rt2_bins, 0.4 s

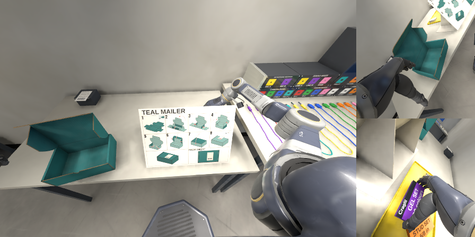R 547 -347 841, 0 0 -100, 18 98 0, 96, tips 16 -20 118, 21 111 120, 4 109 125, -13 108 121, -28 104 103. L 358 533 1002, 6 -6 -100, -75 66 -8, 96, tips 15 12 123, 21 -105 125, 4 -107 125, -12 -107 122, -27 -103 103. Base. Camera 109 -20 1390, 65 -17 -74, -25 -97 0

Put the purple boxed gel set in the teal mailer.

0 149 133 202 117 131 123 0 128 128 128 128 128 128 128 128 128 128 128 128 128 128 128 128 128 128 128 128 128 1 128 128 128 128 128 128 128 128 128 128 128 128 128 128 128 128 128 128
